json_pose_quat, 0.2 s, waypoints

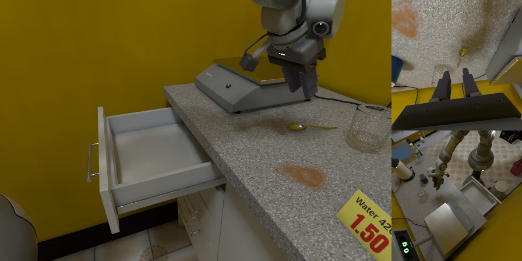R 557 -443 1048, 42 -36 -83, 66 75 0, 30. Camera 48 -405 1199, 80 33 -50, 39 -92 1
{"arm": {"position": [0.557, -0.443, 1.048], "rotation": [0.271, 0.339, 0.895, -0.101], "gripper": 0.030}}

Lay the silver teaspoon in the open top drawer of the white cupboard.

{"arm": {"position": [0.608, -0.487, 1.028], "rotation": [0.317, 0.396, 0.849, -0.150]}}
